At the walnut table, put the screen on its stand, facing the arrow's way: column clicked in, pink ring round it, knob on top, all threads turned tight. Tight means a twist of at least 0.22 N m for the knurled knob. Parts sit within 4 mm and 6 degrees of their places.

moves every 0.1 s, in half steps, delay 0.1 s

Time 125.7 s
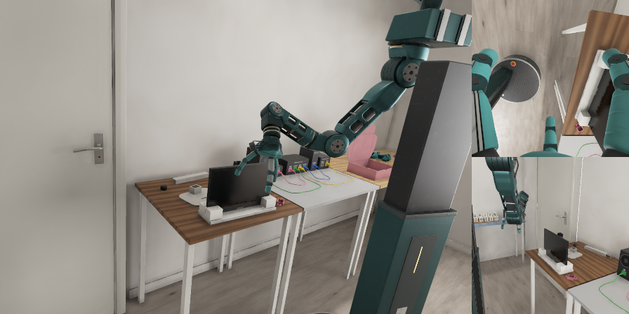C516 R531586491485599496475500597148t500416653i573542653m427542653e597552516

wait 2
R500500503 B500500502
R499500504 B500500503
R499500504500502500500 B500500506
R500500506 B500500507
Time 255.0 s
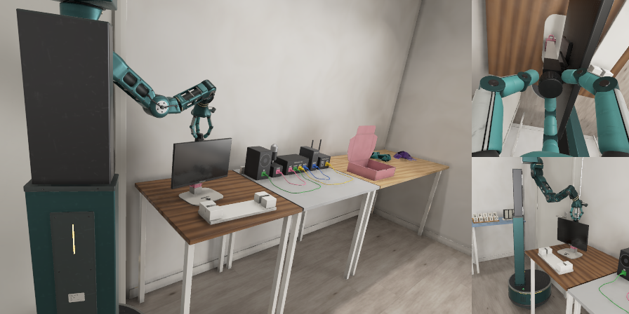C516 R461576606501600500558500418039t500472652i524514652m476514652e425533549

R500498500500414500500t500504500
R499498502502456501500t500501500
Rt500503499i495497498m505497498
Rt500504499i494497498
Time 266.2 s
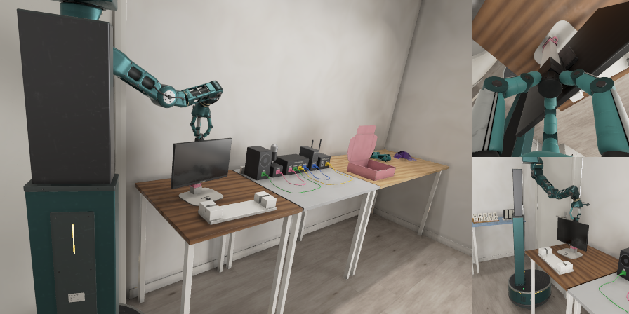C516 R462576606500600500571500430029t500477652i519511652m480511652e425534549

R499500502500610500500i495497498m507496497
R499500502500610500500t500505498i494496497m508495496
R499500502502610501500t500503499i497498498m504498498
R500500500503608500500t500499500i500500501m501500500
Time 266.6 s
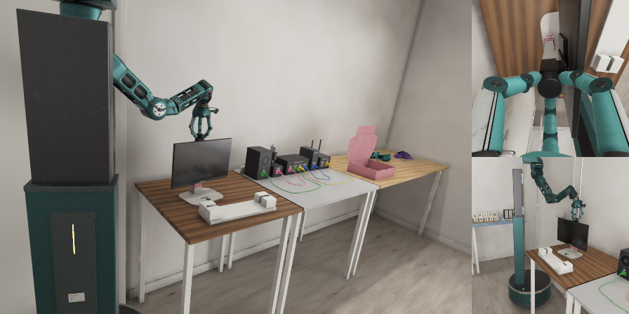C516 R462576606500600500499500400028t500477651i519511651m481511652e417544545

R499498502501584498500i501501500m499500500
R500500503500542500500t500498500i502501500m499501500
R500500503500488500500t500498500i502501500m498501500
R500500500497434500500
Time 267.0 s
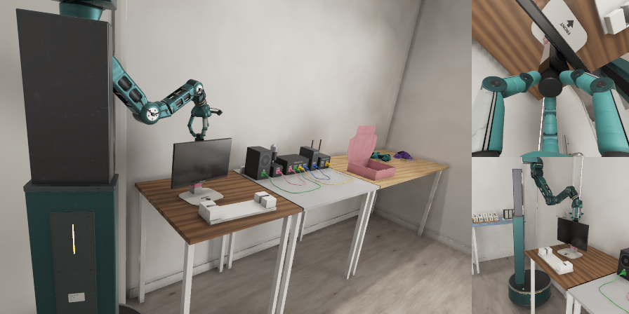C516 R461576606500600501454501411032t500475651i521512652m479512652e413546545

R501500498498402499500
R501500498500392500500i501500500
R500500500500392500500i501501500m499501500
R500500500500390500500t500499500i502501500m498501500
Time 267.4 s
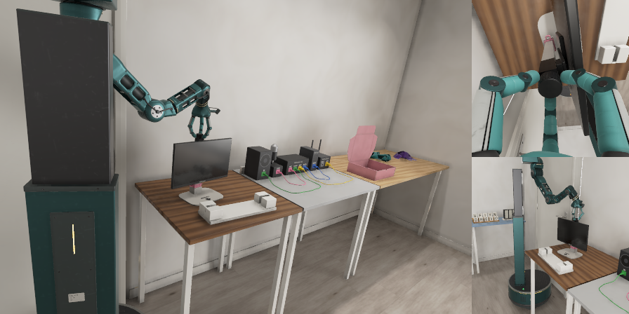C516 R462576606501600500521500402035t500474652i522513652m478513652e421540546

R500500500500390500500t500503501i496498500m504498500
R500500500500390500500i496498500m504498500
R499498502502416501500
R499498502502458501500t500501499i499499499m501499499
